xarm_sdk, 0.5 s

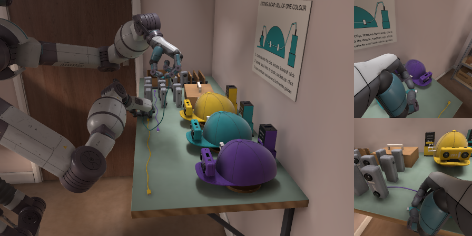R 630 329 0, 1 57 -82, 100 -1 1, 0, tips 24 44 133, 27 70 135, 9 55 85. L 717 -33 289, -22 -53 -82, -92 39 -1, 0, tips 24 -44 133, 27 -70 136, 9 -56 79. Base. Camera 669 -1065 573, 9 92 -39, 100 -9 0
right.set_servo_cartesian([630.0, 329.0, 0.0, 179.6, -35.0, 89.7])
right.set_gripper_position(0)
right.move_thumb(24.5, 43.7, 133.0)
right.move_index(27.3, 70.2, 135.4)
right.move_middle(8.8, 54.6, 85.2)
left.set_servo_cartesian([717.3, -33.0, 288.5, -179.5, -35.0, -113.1])
left.set_gripper_position(0)
left.move_thumb(23.6, -44.0, 133.3)
left.move_index(27.0, -70.2, 136.1)
left.move_middle(8.6, -56.0, 78.8)
base.move(0.0, 0.0, 0.0)

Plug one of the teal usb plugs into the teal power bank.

right.set_servo_cartesian([628.1, 327.8, 14.7, 179.3, -34.9, 91.4])
right.set_gripper_position(2)
right.move_thumb(25.1, 50.4, 130.4)
right.move_index(28.8, 62.7, 131.9)
right.move_middle(8.8, 55.7, 80.0)
left.set_servo_cartesian([724.0, -36.0, 288.1, -178.8, -33.9, -114.2])
left.move_thumb(24.6, -49.1, 131.3)
left.move_index(28.0, -64.2, 133.1)
left.move_middle(8.6, -56.1, 78.8)
